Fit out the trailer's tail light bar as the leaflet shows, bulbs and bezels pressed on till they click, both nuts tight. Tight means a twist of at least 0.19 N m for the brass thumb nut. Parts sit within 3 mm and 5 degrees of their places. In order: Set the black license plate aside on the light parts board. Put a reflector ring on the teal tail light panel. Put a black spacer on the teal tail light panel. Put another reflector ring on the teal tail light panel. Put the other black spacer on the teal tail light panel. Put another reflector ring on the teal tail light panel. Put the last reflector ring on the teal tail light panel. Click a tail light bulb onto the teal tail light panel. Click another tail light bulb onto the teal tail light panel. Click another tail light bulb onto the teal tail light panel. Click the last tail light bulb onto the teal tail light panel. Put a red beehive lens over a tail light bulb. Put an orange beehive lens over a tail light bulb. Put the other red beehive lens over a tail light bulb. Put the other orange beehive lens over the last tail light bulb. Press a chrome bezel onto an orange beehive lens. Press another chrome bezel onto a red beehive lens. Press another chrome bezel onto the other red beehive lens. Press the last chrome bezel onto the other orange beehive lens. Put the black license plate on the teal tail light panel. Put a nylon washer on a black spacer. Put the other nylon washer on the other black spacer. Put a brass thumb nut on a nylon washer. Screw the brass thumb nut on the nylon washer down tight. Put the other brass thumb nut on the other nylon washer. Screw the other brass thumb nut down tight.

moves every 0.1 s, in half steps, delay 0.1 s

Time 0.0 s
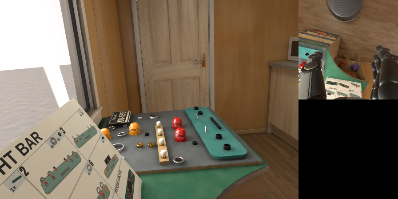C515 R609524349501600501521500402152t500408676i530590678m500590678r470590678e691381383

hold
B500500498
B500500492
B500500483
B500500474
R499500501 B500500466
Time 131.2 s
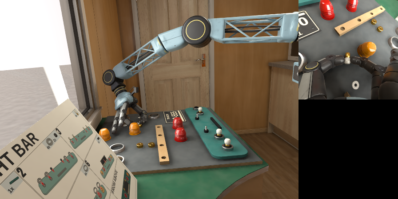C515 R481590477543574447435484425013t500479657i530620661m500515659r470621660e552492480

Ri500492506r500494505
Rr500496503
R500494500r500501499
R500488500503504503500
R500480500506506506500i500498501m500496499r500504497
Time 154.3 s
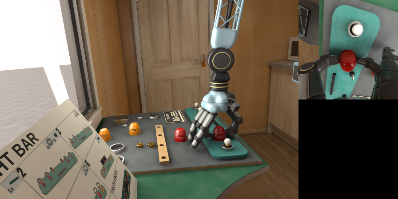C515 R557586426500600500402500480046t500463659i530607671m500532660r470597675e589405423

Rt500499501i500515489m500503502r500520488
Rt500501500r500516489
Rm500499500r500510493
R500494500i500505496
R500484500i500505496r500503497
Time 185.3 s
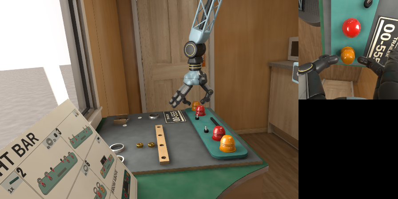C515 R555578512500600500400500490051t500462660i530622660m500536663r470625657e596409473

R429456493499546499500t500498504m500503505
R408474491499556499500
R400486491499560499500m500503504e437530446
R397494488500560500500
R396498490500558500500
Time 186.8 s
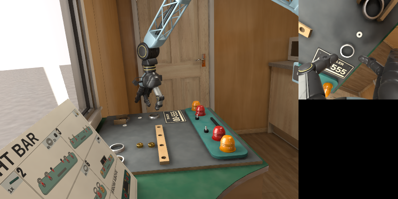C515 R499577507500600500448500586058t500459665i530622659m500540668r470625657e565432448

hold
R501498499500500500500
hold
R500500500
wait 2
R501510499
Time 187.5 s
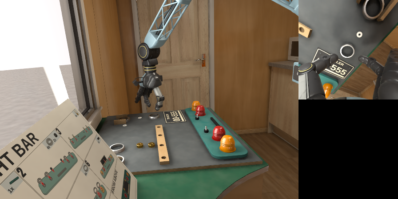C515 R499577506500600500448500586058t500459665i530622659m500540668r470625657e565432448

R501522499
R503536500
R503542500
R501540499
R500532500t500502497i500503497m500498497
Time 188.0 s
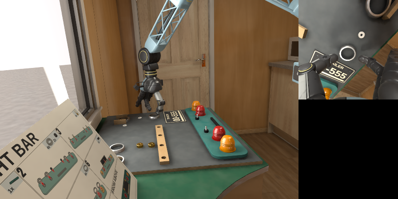C515 R500584506500600500448500586058t500459665i530622659m500540668r470625657e563435450

R500522500t500505492m500495492
R500512500t500508493m500492493
Rt500505498i500503497m500490496
Rt500499504m500497500
Ri500501499m500496499r500497503
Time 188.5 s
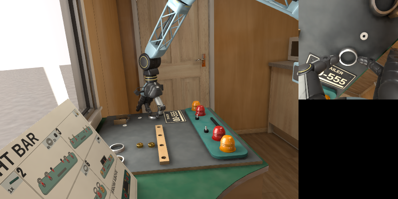C515 R500589506500600500448500586047t500464659i530621660m500534661r470625657e561438451

Rt500500502i500501499m500496498r500496504
R500500500t500502500i500500499m500495497
R500498500t500503498i500501499
hold
Ri500503498
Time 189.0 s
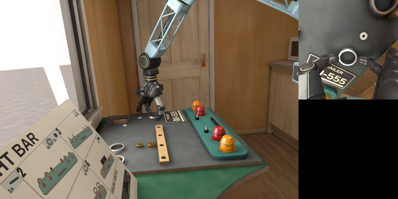C515 R500589506500600500448500586048t500462662i530617663m500533661r470621660e562438451

Rt500504497m500494499r500499501
hold
Rt500506497i500500499m500493498r500498501
Rt500506497i500499501m500491497r500498502
Ri500496503m500490496
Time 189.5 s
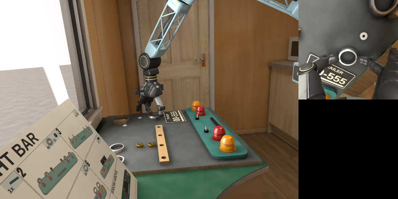C515 R500589506500600500448500586048t500462660i530619662m500534661r470619662e562438451

R501496501t500507497i500494504m500489496r500495503
R503492500i500497502r500497502
R501482499t500508497i500496503m500488496r500497502
R501472499500502500500t500509496i500496503m500487495r500495504
R510458502500516500500e512478480
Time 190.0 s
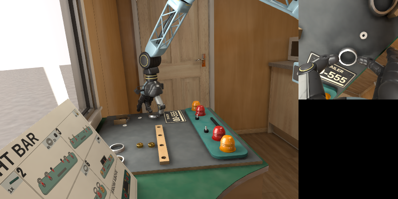C515 R500587506500600500448500586048t500462660i530614665m500534661r470615665e562437451

R523450503499530499500t500510496i500497502m500485494r500495503
R547450505500544500500i500497502r500498501
R571458507500552500500t500511496i500497502m500484494r500499501
R586468509499556499500i500497502m500483493r500496502
R589478509499556499500
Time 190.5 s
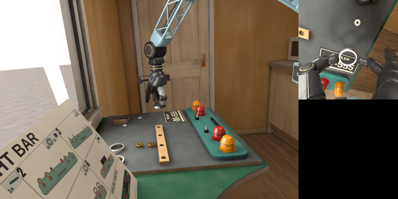C515 R509575507499600500476500597048t500462660i530609669m500534661r470610669e568427445

R590488510499556499500t500512495i500498501m500481493r500498501
R593492510499554499500t500513495i500498501m500481492r500497501
R593494510499554499500i500497501m500480492r500497502e519476485
R592496509500554497500t500514494i500497502m500479491r500496502e516480485
R590498507500556497500i500496502m500478491r500497502e516480490
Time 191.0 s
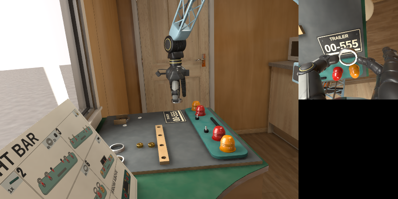C515 R533572510499600500527501596048t500462660i530605671m500534661r470604672e576418442

R590500510500552497500t500515494i500495502r500497502e517482497
R579500510500538500500i500496502m500477490r500497502e516486502
R559502507500522500500t500516493i500497502m500476489r500497501e514488506
R534508503
R513514502t500517493i500497501m500475489r500497501
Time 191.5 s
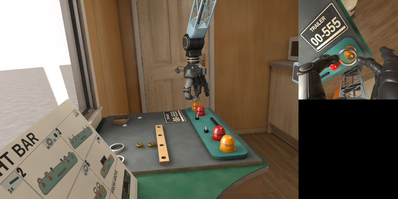C515 R555571512499600500562501578048t500462660i530600674m500534661r470599674e580413442

hold
R500504500t500517492i500497501r500497501
hold
hold
hold
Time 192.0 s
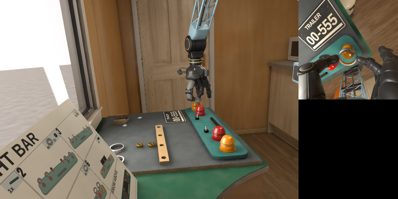C515 R556573512500600500563500578048t500462660i530596676m500534661r470595676e580414443

R501504499t500519492i500499500m500472487r500500501
R501508499
R504516499
R504522499t500519491r500499500
R501528499
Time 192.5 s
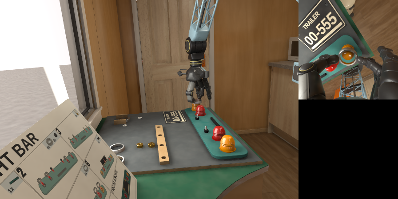C515 R557576512500600500563500578048t500462660i530594676m500534661r470595676e579415444

R499532499
R500530500
R500526500
R500520500
R500516500
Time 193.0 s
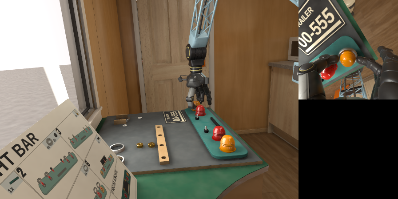C515 R557583512500600500563500578048t500462660i530594676m500534661r470594676e576419448

R500514500
R501514499
R501520499
R501524499t500518493m500471486
R500524500
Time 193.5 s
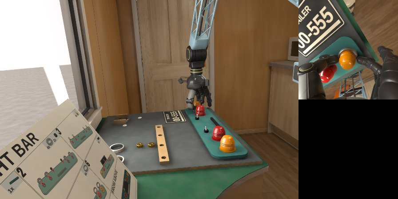C515 R557585512499600500563500578048t500463659i530594676m500534660r470594676e575420450

hold
R499514499
R499504499
R499498499
R499494499
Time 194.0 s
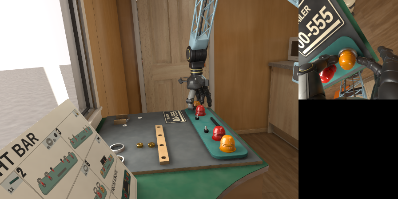C515 R557585512499600500563500578048t500462660i530594676m500533660r470594676e575420450

hold
R500494500
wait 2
R500498500t500514494m500478490
Rt500505498m500492497
Rt500500501m500500501
Rt500499502m500501502
R499490499t500498502m500501502
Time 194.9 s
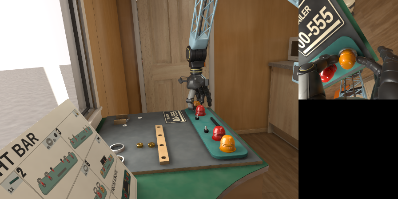C515 R557585512500600500563500578048t500462661i530594676m500533662r470594676e575420449

R501480499t500498503m500502503
R501462499500502500500t500496505i500510495m500504506r500510495
R494448500500504500500t500499502i500520489m500502502r500517491
R466446497500510500500t500499501i500518490m500503502r500517491
R434456492499518499500i500515490r500516489
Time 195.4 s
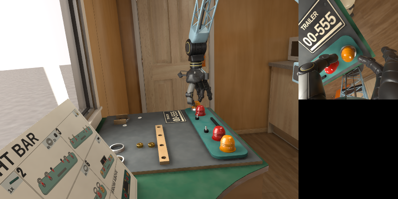C515 R556576512499600500564500577055t500459666i530607669m500537667r470606670e579416445

R407472490499524499500i500512492r500514489e466530444
R394486488500526500500i500510493r500511491
R390494487500526500500i500507495r500507494
R391498488500524500500r500504497
R391500488500524500500i500501499
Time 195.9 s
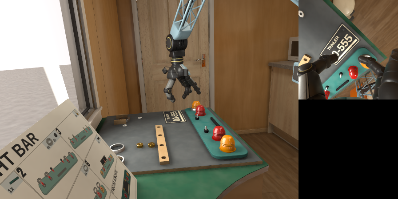C515 R530570509500600500580500560057t500459666i530624658m500539667r470623658e571422433

R391502488499526501500t500499500i500501499
R390500487500526503500
R390500489500524503500e461560482
R391500488499524501500
R391502488499526501500
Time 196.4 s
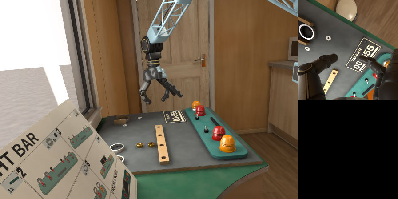C515 R499570505501600500593499538057t500458665i530625657m500539667r470625657e558441426

R393502489500526503500
R393504489500524503500
R391508488500524503500
R396512490500524503500
R417520491500518503500
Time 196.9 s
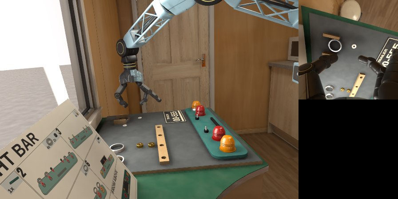C515 R470572502501600500599499515057t500458665i530625657m500539667r470625657e549460429

R442524495500510503500
R470524501
R489520503e494518503
R499512501e497508497
R500504500
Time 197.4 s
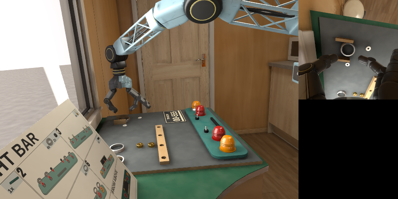C515 R462577501500600500599500510057t500458665i530625657m500539667r470625657e546468432

R501500501500500500500
hold
hold
R501510504
R503522509
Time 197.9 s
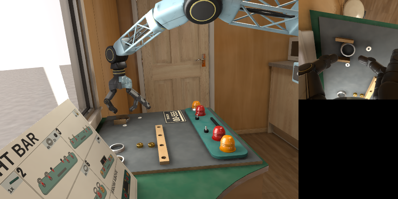C515 R462577501500600500599500510057t500458665i530625657m500539667r470625657e546469432

R501536507
R500542506
R500540503
R501532501t500502497m500499497
R501522499t500505493m500495493
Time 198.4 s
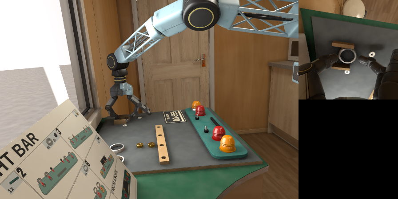C515 R462587503500600500599500511057t500458665i530625657m500539667r470625657e545474434

R500512500t500509493m500492493
Rt500503500m500490496
Rt500499503m500497500r500499501
Rt500499504i500497502m500496500r500496503
Rt500502501i500496503m500496498r500495504
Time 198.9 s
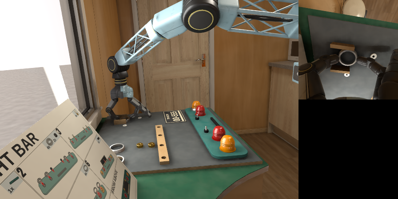C515 R462589503500600500599500510048t500462662i530624657m500534662r470625657e545475435

R500500500t500503499i500495504r500495504
R500498500i500496504m500496497r500496503
Rt500503498i500496503r500497503
R500498500r500497502
Rt500504496i500499500m500495498
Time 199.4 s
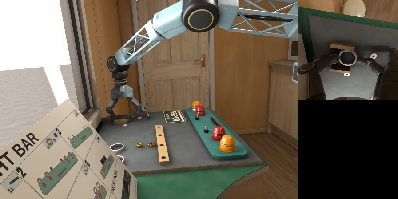C515 R462589503500600500599500510048t500462662i530617663m500533660r470618662e545475435

Ri500499500
hold
Rt500505498i500498502m500493498r500499501
Rm500492498r500498502
R500496500t500506498i500498502m500491497r500497503
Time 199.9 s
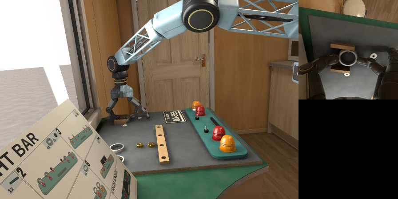C515 R462589503500600500599500510048t500462660i530616664m500534660r470616664e545475435

R500492500i500497503m500490497r500497503
R500482500
R503472500t500508497i500496502m500488496r500499501
R513456499500498500500i500501499r500501499
R526442498500496500500t500509497i500501499m500487496r500502498e513452476
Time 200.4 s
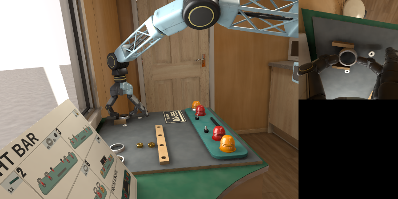C515 R463583503500600500599500511048t500462660i530611667m500534661r470613667e546471434

R550438494500494500500i500497502m500486495r500501499
R575446489500492500500t500510497i500496503m500485495r500497502
R595458489500492500500t500511496i500496503r500495503
R601470489500492497500i500497502m500484494r500495503
R603482489500492497500t500512496i500498501m500483494r500496503e535432464
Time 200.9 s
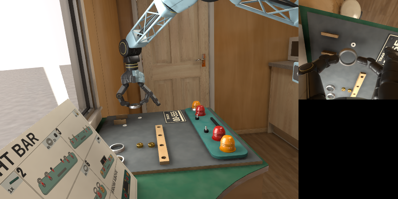C515 R480571501499600500599501517048t500462660i530609669m500534661r470610668e552453426

R604488486500492497500t500512495m500482493r500495503
R605492488500492497500i500498501m500481493
R605496488500492497500t500513495i500497502m500480492r500497501
R605498488500492497500i500496502r500497501
R605498488500492497500t500514494i500496502m500479491r500496502
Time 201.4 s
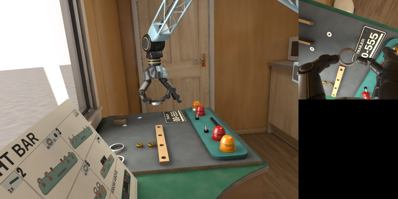C515 R507568497499600500597501524048t500462660i530606671m500534661r470604671e562435419

R606500489500494497500e537454489
R606502489500494497500t500515494i500496502m500477491r500497502
R605500488500492497500i500496502m500477490r500497502
R604500486501492499500t500516493i500496502m500476489r500497502
R605504488501492499500t500517493i500496502m500475489r500497501
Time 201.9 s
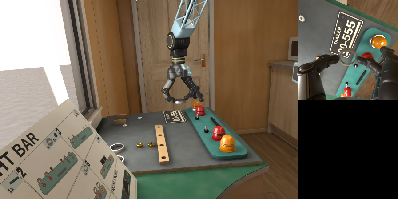C515 R535568494499600500595501531048t500462660i530600674m500534661r470600674e573421419

R601506489500492497500r500497501
R584510492
R561516494500498497500i500498501r500498501
R531520495e494502506
R510518499e487510501
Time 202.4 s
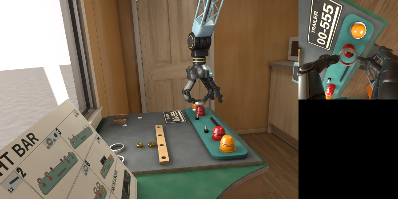C515 R557571492500600500593500536048t500462660i530597676m500534661r470596676e582412423

R500512500e490510501
Re497504500
hold
hold
hold
R499504501t500519492i500499500m500473488
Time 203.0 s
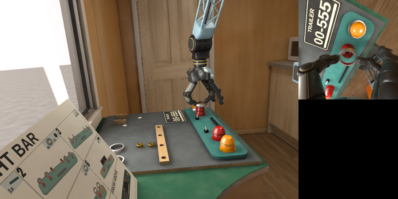C515 R557573492500600500593500536048t500462660i530596676m500534661r470595676e580413424

R499508501t500519491m500472487
R499516501i500499500
R500522503
R500528503
R499532501
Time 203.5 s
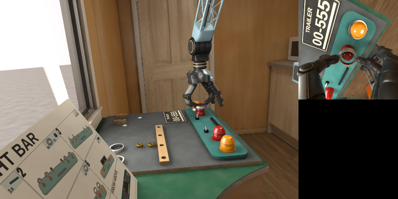C515 R557577492500600500593500536048t500462660i530594676m500534661r470595676e577416426

R499530499
R500526500
R501520499
R501514501
R500514500
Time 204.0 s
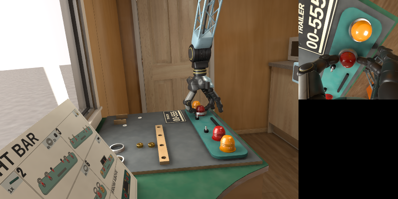C515 R557584492500600500593500536048t500462660i530594676m500534661r470595676e574419429

R500516500
R501518499
R500522500500500500500m500471486
R500522500
hold
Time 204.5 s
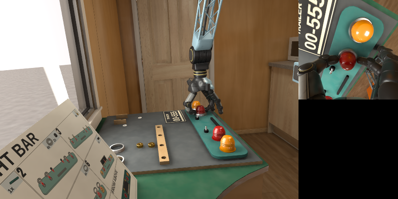C515 R557585492500600500593500536048t500462659i530594676m500534660r470595676e573420430

R500512500
R500504500e495506491
R500498500
R500494500
R500492500
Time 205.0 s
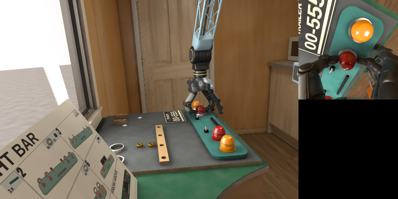C515 R557585492500600500593500536048t500462659i530594676m500533660r470595676e573420429

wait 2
R500496500t500515494m500478490
R500498500t500505498m500492497
Rt500499500m500501500
Rt500499501
R500490500t500498503
R501480499m500502500
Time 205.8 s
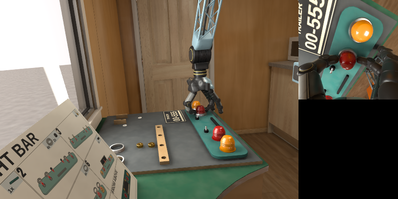C515 R557585492500600500593500536049t500462660i530594676m500534661r470595676e573420429

R501462499t500496507i500514493m500506506r500514492
R497448497t500498505i500517491m500503503r500517491
R478444485500494500500t500498504i500521488m500504505r500517490
R458450471500490500500t500499501i500517488r500515490
R434468455500486500500t500501497i500513490r500513490
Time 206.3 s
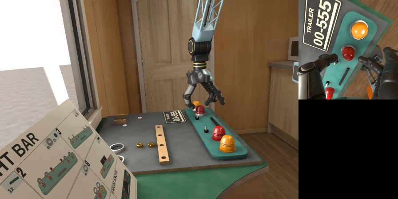C515 R555574491500600500593500537058t500458667i530611668m500538665r470610668e579414424

R420486443499482499500i500506495m500500501r500510492
R411498439499480499500t500501498r500506495
R409500437500480500500i500504496e483526450
R411500436501480501500
R412500437500480500500i500502498
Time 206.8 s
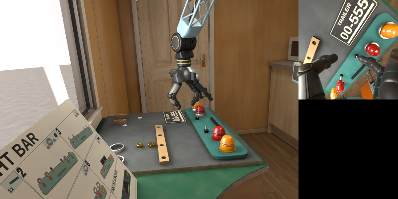C515 R535570477500600500586500551058t500458666i530623659m500540668r470624657e579416411

R411500439499482501500i500504496
R412500440499482501500
R412500437499480501500
R412500437499480501500i500503497
R411500439499482501500
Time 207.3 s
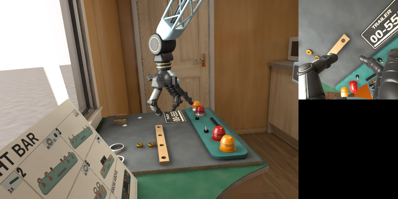C515 R511570460501600500575499566058t500458666i530622660m500540668r470625657e574424401

R412500440500482503500e481538474
R412500437500480503500i500503497e479540476
R412500437499480501500
R412500440499482501500
R412504440499482501500i500503497
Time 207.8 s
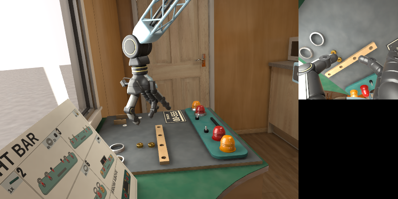C515 R485570442501600500561499579059t500458666i530620661m500540668r470625657e567437394

R413508439500480503500
R416512442500482503500i500503497
R433520453499488501500i500503497
R453526468499494501500i500506494
R475526485
